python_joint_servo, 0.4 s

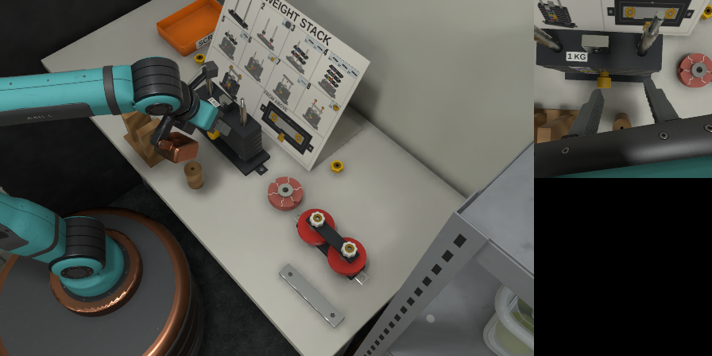R joints 54 -27 121 16 64 129, 342 -295 158, 43 -18 -89, -16 -98 12, 54. Camera -195 -677 1001, 47 22 -85, 43 -91 0
arm.servo_j([0.945, -0.479, 2.108, 0.277, 1.111, 2.258])
arm.gripper.move(0.054)

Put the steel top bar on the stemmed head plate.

arm.servo_j([1.174, -0.345, 2.038, 0.258, 1.211, 1.662])
